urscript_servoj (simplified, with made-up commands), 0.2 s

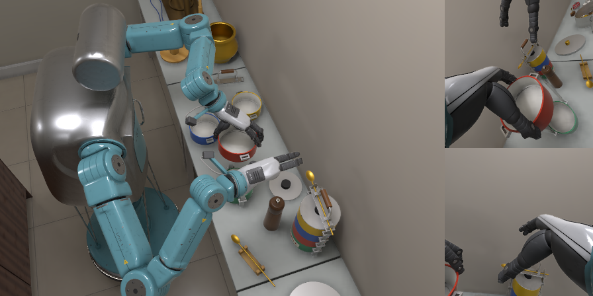R joints 34 64 4 130 60 -57 57, 516 -284 378, 52 52 -67, 84 -17 52, 96, tips 15 -12 123, 21 106 124, 4 106 125. L joints 107 -4 -77 96 60 -91 74, 445 -141 297, 7 -2 -100, -92 38 -7, 96, tips 15 17 120, 21 -111 122, 4 -110 124. Torso joints 277. Base. Camera 289 -793 1247, 9 55 -83, 99 -15 1
right: servoj([0.5970, 1.1238, 0.0727, 2.2659, 1.0500, -0.9956, 0.9931])
right: rq_move(0)
right: set_thumb([0.015, -0.012, 0.123])
right: set_index([0.021, 0.106, 0.124])
right: set_middle([0.004, 0.106, 0.125])
left: servoj([1.8692, -0.0711, -1.3484, 1.6694, 1.0391, -1.5961, 1.2988])
left: rq_move(0)
left: set_thumb([0.015, 0.017, 0.120])
left: set_index([0.021, -0.111, 0.122])
left: set_middle([0.004, -0.110, 0.124])
set_torso([0.277])
set_base([0.000, 0.000, 0.0000])

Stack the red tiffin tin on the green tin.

right: servoj([0.6003, 1.1244, 0.0724, 2.2652, 1.0529, -0.9960, 0.9929])
left: servoj([1.9101, -0.0994, -1.3911, 1.6242, 1.0614, -1.5416, 1.3193])
left: set_thumb([0.014, 0.000, 0.124])
left: set_index([0.020, -0.096, 0.126])
left: set_middle([0.005, -0.098, 0.126])
